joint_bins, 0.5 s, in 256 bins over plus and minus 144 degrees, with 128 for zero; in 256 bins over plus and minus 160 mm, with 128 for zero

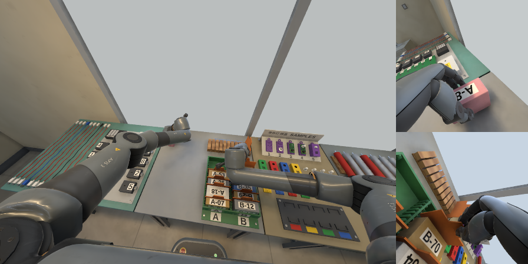R joints 45 52 -82 113 8 -92 72, 521 -201 148, 2 -55 -83, 100 -1 2, 0, tips 17 42 123, 24 55 124, 6 54 124, -14 43 56. L joints 64 19 -99 39 53 -67 145, 724 235 68, 28 -3 -96, -10 -99 0, 50, tips 17 -13 124, 27 -80 125, 6 -80 125, -13 -40 67. Torso joints 788. Base. Camera 130 7 743, 68 6 -73, 9 -100 0

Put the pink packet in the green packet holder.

128 128 128 129 128 128 128 0 128 128 128 128 128 128 128 128 128 128 128 128 128 127 128 127 128 129 128 101 128 124 128 127 134 128 128 129 128 128 128 128 128 128 128 128
